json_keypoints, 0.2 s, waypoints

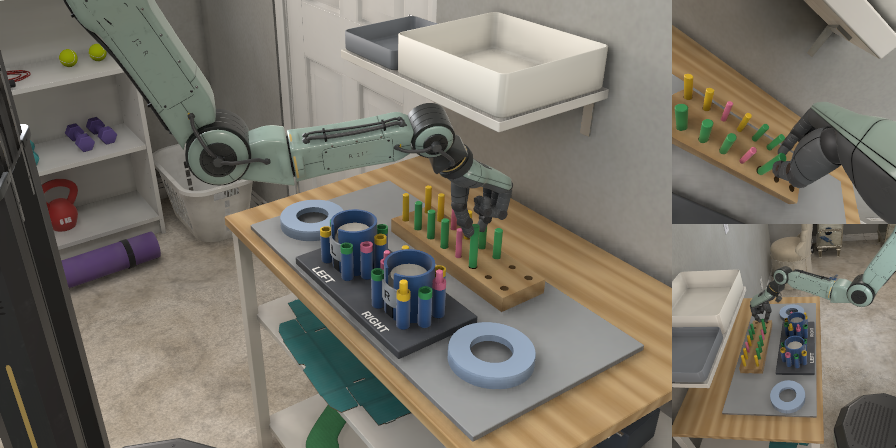R 701 34 136, 1 0 -100, 95 32 1, 1, tips 19 41 148, 21 70 150, 8 52 81, -13 49 71. Base. Camera 259 -1115 857, 13 85 -51, 98 -17 -4
{"arm": {"points": [700.0, 33.8, 256.3, 690.8, 30.2, 136.2, 711.2, 37.0, 136.4], "thumb": [19.0, 40.8, 148.3], "index": [21.5, 70.5, 150.0], "middle": [8.2, 52.2, 80.9], "ring": [-13.4, 49.2, 71.4]}, "base": [0.0, 0.0, 0.000]}

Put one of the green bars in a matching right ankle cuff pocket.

{"arm": {"points": [687.2, 15.9, 286.3, 677.9, 12.3, 166.3, 697.4, 19.1, 166.3], "thumb": [20.5, 51.9, 145.3], "index": [23.3, 59.8, 146.9], "middle": [8.1, 52.0, 77.9], "ring": [-13.4, 49.6, 69.2]}, "base": [1.0, 0.0, 0.000]}
